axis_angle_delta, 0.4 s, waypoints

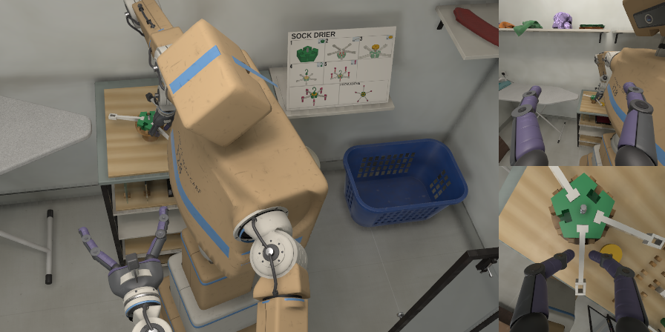R 8 -489 99, 6 -22 -97, -93 -37 2, 21, tips 0 -20 145, 0 18 146. L 275 127 672, -12 -99 -7, -99 12 6, 126, tips 0 75 146, 0 -74 147. Base. Camera 343 622 1567, -31 -48 -82, -90 42 9

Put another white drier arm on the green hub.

right position: -0.4 0.2 2.2; rotation: -0.06 -0.03 -1.00 6.2; gripper: 2.3; thumb: 0.0 -0.1 0.0; index: 0.0 0.1 0.0
left position: 0.0 0.0 0.0; rotation: -0.38 -0.92 -0.01 0.1
